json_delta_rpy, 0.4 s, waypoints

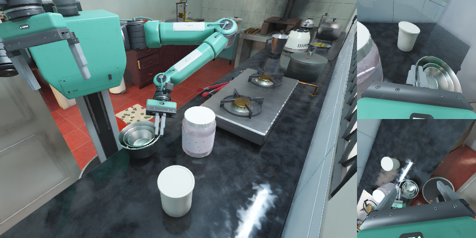R 471 -106 1222, 23 6 -97, -47 -87 -17, 110. L 489 116 962, 71 -53 -47, -51 -84 18, 7. Camera 934 -97 1397, -66 44 -61, 56 83 -1

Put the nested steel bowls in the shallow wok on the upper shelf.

{"right": {"position": {"x": -0.2, "y": 1.4, "z": -0.2}, "rotation": {"roll": -0.1, "pitch": 0.0, "yaw": -0.1}}, "left": {"position": {"x": -37.0, "y": 63.6, "z": -1.3}, "rotation": {"roll": -2.0, "pitch": -2.5, "yaw": -10.9}, "grip": 0.00}}
